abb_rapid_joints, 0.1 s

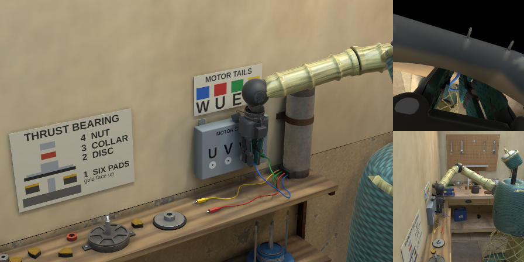R joints 122 40 61 108 -73 -75 72, 718 -145 132, 7 -2 -100, -19 -98 1, 15. Torso joints 606. Camera -548 1231 1014, 68 -62 -39, -67 -74 0
MoveAbsJ [122.4,39.6,60.8,108.3,-72.7,-75.3,72.0], vmax, fine, tool0;
g_MoveTo 14.6;
Set_torso [605.5];

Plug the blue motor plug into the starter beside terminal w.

MoveAbsJ [122.3,39.6,60.9,108.4,-72.4,-75.4,72.0], vmax, fine, tool0;
g_MoveTo 24.3;
